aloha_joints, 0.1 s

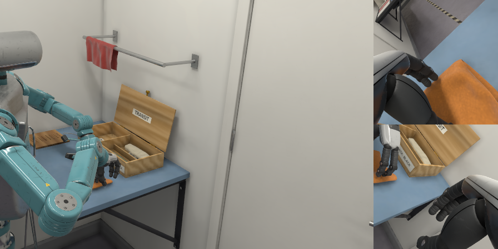R joints 56 51 -61 135 47 -61 29, 408 -88 952, 11 13 -98, 65 74 17, 37, tips 15 21 124, 21 73 126, 4 73 125. L joints 42 58 -62 123 62 -51 -9, 375 156 839, 0 0 -100, -41 91 0, 83, tips 15 2 125, 22 -96 125, 4 -96 125. Torso joints 304. Base. Camera 215 -1366 1675, 33 88 -36, 94 -31 9
[0.739, 1.009, -1.073, 2.146, 1.086, -0.886, -0.162, 0.86, 0.015, 0.002, 0.125, 0.022, -0.096, 0.125, 0.004, -0.096, 0.125, 0.973, 0.884, -1.073, 2.348, 0.813, -1.063, 0.504, 0.39, 0.015, 0.021, 0.124, 0.021, 0.073, 0.126, 0.004, 0.073, 0.125, 0.304, 0.000, 0.000, 0.000]

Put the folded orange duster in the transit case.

[0.725, 0.998, -1.082, 2.127, 1.070, -0.869, -0.170, 0.86, 0.015, 0.002, 0.125, 0.021, -0.096, 0.125, 0.004, -0.096, 0.125, 0.973, 0.884, -1.073, 2.348, 0.813, -1.063, 0.504, 0.39, 0.015, 0.020, 0.124, 0.021, 0.073, 0.126, 0.004, 0.073, 0.125, 0.304, 0.000, 0.000, 0.000]
